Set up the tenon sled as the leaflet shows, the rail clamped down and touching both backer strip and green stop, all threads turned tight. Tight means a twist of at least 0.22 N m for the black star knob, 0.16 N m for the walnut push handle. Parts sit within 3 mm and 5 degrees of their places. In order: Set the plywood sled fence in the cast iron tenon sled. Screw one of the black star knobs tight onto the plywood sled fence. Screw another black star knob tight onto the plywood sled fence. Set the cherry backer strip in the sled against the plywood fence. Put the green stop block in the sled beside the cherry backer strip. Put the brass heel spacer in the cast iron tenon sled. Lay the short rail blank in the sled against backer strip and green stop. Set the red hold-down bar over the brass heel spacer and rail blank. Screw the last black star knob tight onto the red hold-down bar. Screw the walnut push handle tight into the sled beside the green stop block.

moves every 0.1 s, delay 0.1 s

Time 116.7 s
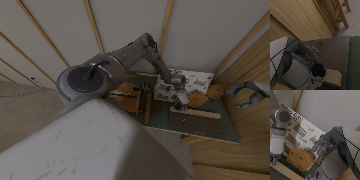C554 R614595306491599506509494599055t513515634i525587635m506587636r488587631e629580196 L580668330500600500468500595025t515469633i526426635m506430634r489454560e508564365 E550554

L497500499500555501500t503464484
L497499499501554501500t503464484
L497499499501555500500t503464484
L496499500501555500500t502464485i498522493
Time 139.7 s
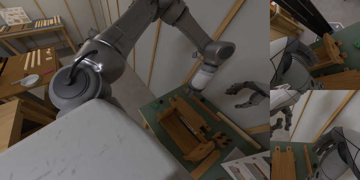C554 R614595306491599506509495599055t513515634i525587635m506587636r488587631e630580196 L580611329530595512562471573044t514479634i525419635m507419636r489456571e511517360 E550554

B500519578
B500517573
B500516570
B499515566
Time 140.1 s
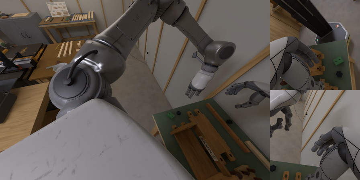C554 R614595306491599506509495599055t513515634i525587635m506587636r488587631e630580200 L580611329530595512562471573044t514479634i525419635m507419636r489456571e507517361 E550554

B500514560
B500513554
B500512549
B500510542
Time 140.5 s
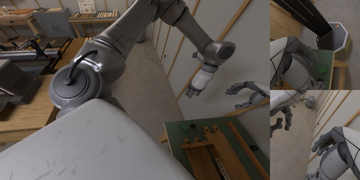C554 R614595306491599506509495599055t513515634i525587635m506587636r488587631e630580199 L580611329530595512562471573044t514479634i525419635m507419636r489456571e508517361 E550554

B500508535
B500507528
B500505522
B500503514
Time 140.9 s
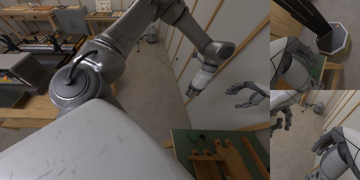C554 R615595306491599506509495599055t513515634i525587635m506587636r488587631e630580197 L580611329530595512562471573044t514479634i525419635m507419636r489456571e510517360 E550554

hold
hold
hold
hold
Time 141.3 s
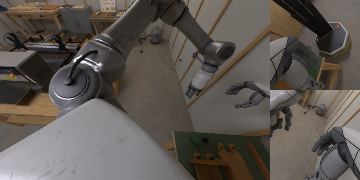C554 R615595306491599506509495599055t513515634i525587635m506587636r488587631e630580196 L580611329530595512562471573044t514479634i525419635m507419636r489456571e511517360 E550554

hold
hold
E496500
E483499
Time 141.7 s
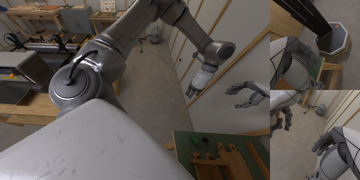C554 R614595306491599506509494599055t513515634i525587635m506587636r488587631e630580197 L580611329530595512562471573044t514479634i525419635m507419636r489456571e511517360 E550554

E462497
E435494
E408491
E383488
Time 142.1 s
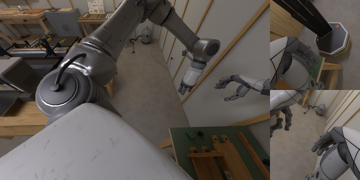C553 R600596326490599505491494599055t513515634i525587635m506587636r488587631e634580221 L562611343527595517548471583044t514479634i525419635m507419636r489456571e488517361 E540553

E362486
E344485
E332484
E325483
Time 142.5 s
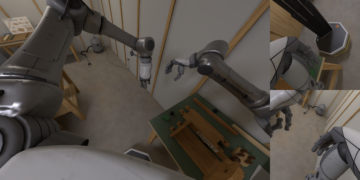C550 R529597367489599498437494578055t513515634i525587635m506587636r488587631e616581299 L488612360513595529494471596044t514479634i525419635m507419636r489456571e417518334 E506549

E324483
E328483
E338484
E354486
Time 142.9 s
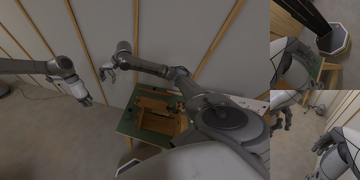C545 R427598353493599491401494514055t513515634i525587635m506587636r488587631e537583363 L402614320489595530430471566044t514479634i525419635m507419636r489456571e367520252 E463545

E374488
E398490
E425493
E454496
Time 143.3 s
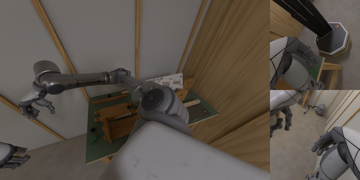C542 R374599301498599489408494462055t513515634i525587635m506587636r488587631e464584365 L369615259475595521407471521044t514479634i525419635m507419636r489456571e374521184 E432542

hold
hold
hold
hold
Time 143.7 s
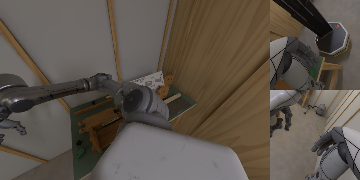C542 R366599286500599489413494451055t513515634i525587635m506587636r488587631e448584360 L367615245473595518405471510044t514479634i525419635m507419636r489456571e380521170 E425542

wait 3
Rt500498501i500503501m500501500
Rt498491502i500510502m500506501r500490498
Rt497483501i500517501m500515501r499470482
Rt497479499i500517500m501521500r500457456
Rt498484498i500515498m501519499r501468450
